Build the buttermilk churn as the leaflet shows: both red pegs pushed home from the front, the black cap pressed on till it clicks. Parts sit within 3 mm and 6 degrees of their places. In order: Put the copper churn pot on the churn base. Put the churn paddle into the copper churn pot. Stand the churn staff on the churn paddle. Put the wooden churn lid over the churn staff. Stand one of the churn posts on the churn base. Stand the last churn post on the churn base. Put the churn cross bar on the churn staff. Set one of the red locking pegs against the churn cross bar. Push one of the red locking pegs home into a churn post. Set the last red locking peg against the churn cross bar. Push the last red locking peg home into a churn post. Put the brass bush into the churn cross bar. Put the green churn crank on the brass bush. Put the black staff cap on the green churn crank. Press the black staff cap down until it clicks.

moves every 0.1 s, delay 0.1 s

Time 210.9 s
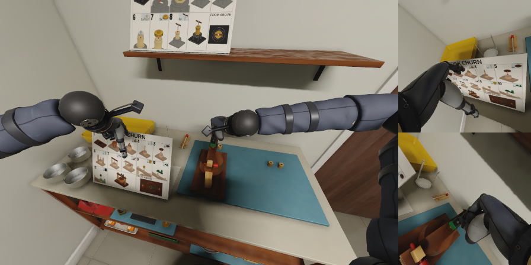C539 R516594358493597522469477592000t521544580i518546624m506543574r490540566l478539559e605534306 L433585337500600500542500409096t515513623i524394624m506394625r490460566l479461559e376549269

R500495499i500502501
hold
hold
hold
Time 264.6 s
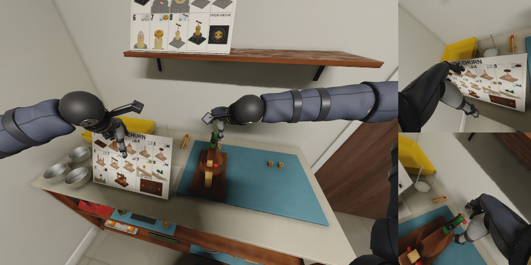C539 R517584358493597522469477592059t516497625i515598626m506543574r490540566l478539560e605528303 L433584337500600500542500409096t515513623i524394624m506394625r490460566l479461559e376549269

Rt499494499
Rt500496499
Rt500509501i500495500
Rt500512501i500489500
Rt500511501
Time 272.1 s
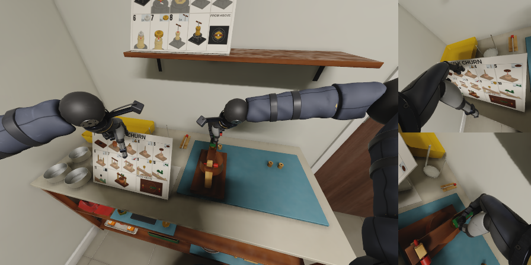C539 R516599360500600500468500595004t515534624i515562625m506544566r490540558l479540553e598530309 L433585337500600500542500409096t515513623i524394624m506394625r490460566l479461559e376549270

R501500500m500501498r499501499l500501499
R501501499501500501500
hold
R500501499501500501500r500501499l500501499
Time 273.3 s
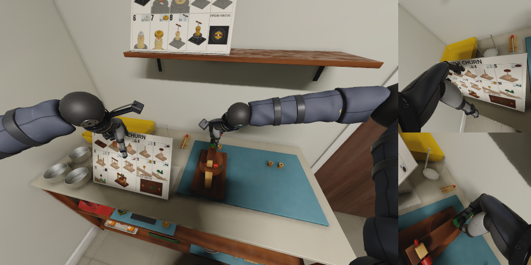C539 R516600359497600504468495595005t515534624i515562625m507545563r490542556l478542551e600531309 L433585337500600500542500409096t515513623i524394624m506394625r490460566l479461559e376549270

hold
Rt502512496i502488496r500501500
Rt501504499i501496499
Rt500499500i500501500r500499500
Rt500498500i500502500r500499500
Rt500497500i500503500
Rt500496500i500504500
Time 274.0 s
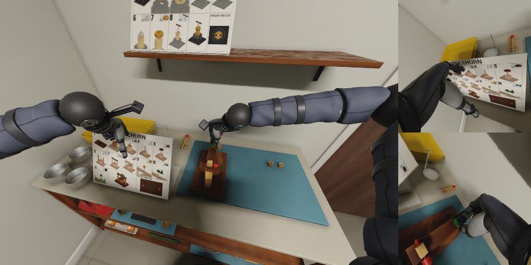C539 R516600359497600504468495595007t515532624i515564625m507545563r490542556l478542551e600531309 L433585337500600500542500409096t515513623i524394624m506394625r490460566l479461559e376549270

Rt500494500i500504500m500498503r500499502l500498504
Rm500498507r500499506l500499503
Rm500499509r500499505l501498505
Rl501499502
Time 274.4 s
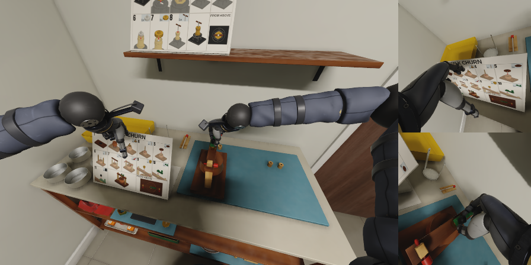C539 R516600359497600504468495595014t515526624i515568625m507543566r490541559l478540553e600531309 L433585337500600500542500409096t515513623i524394624m506394625r490460566l479461559e376549270

Rm500501504r500500502l500500502
Rr500500502l500500502
Rm500500502r500500502
Rr500500502
R500499500r500500502l500500502
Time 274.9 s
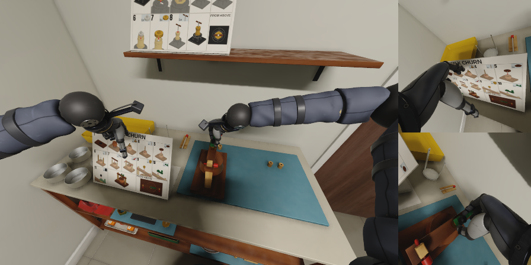C539 R516600359497600504468495595016t515525624i515569625m507544573r490540563l478540557e600531309 L433585337500600500542500409096t515513623i524394624m506394625r490460566l479461559e376549269

R500493500r500500502
R501486500
R501486499503500501500l501500501
R501489498506500501500
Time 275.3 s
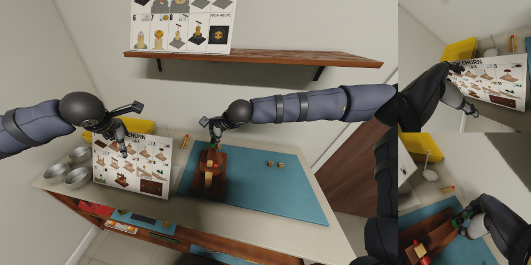C539 R516596359497600505468494595016t515525624i515569625m507543574r490540566l478540559e600530308 L433585337500600500542500409096t515513623i524394624m506394625r490460566l479461559e376549269

R501492498508500502500
R501495497509500502500
R501497498508500502500
R501498499506500501500e504500497
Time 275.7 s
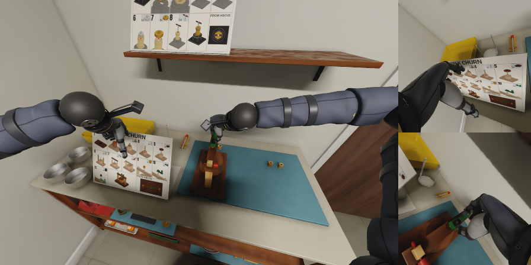C539 R516593358494598517469482593016t515525624i515569625m507543574r490540566l479539559e603531306 L433585337500600500542500409096t515513623i524394624m506394625r490460566l479461559e376549270

R501499499503500501500
hold
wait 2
R500500500t504501501i499504501m500500501
Rt528515498i500524500m499501514r500499505l500499501
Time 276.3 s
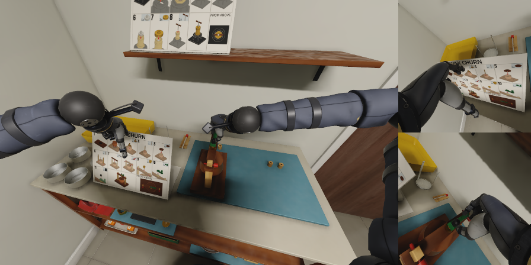C539 R517592358493597521469478592016t515525624i515569625m507543574r490540566l479539559e604531305 L433584337500600500542500409096t515513623i524394624m506394625r490460566l479461559e376549269

Rt547534485i500549491m497530546r498509535l499500516
Rt546552468i508558479m496582543r493551554l492520540
Rt520558457i511546475m499601513r493595531l483563537
Rt493549462i509526480m501574485r495588500l480577511
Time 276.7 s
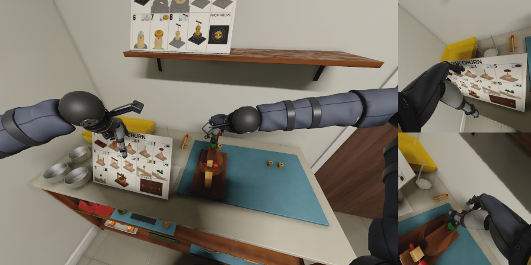C539 R517592358493598521469478592024t563556611i517616618m503574622r488551604l479540580e604531305 L433584337500600500542500409096t515513623i524394624m506394625r490460566l479461559e376549270

Rt487527479i505511489m502531482
Rt492508496i501500500m501506495l497521488
Rt498492507i494478519m499479513r500494504l500503497
Rt494478513i491444530m499431515r502451516l503480510
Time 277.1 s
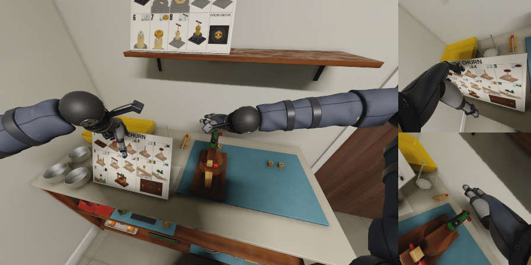C539 R517592358493598521469478592027t559602575i526641599m505648607r483638605l459616592e604531305 L433584337500600500542500409096t515513623i524394624m506394625r490460566l479461559e376549270

Rt483465511i492420522m501404481r505412493l511440506
Rt470456501i498431507m503425454r506419460l517427477
Rt472464494i501460497m502467455r506456447l513448461
Rt481477493m501494479l509483467
